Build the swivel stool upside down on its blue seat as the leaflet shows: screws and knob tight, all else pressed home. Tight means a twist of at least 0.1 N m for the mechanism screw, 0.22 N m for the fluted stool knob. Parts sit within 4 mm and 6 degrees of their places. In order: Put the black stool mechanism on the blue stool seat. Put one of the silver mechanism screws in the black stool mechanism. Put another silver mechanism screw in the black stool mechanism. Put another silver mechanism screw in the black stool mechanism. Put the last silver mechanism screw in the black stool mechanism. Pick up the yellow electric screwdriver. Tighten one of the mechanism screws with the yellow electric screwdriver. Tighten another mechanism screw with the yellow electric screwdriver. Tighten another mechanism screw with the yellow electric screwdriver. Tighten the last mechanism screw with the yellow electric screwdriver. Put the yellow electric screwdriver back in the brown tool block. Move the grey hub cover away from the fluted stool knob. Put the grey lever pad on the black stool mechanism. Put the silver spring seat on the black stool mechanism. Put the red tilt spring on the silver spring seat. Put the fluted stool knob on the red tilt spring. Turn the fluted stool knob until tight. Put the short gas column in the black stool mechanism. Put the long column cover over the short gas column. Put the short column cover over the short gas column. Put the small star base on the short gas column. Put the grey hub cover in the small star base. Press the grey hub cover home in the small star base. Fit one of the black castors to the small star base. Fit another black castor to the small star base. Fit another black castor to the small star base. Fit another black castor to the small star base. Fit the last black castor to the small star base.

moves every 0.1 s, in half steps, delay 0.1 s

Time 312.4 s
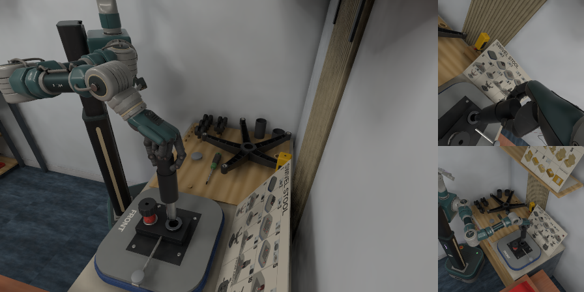C534 R469594367497599486598500483034t515522624i524572626m505570625r490543556l478542551e370557408

hold
hold
hold
hold
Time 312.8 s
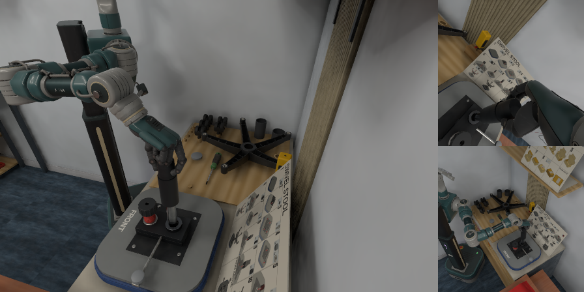C534 R469596367497599485598500483034t515522624i524572626m505570625r490543556l478542551e370558408

R502496504
hold
hold
hold
hold
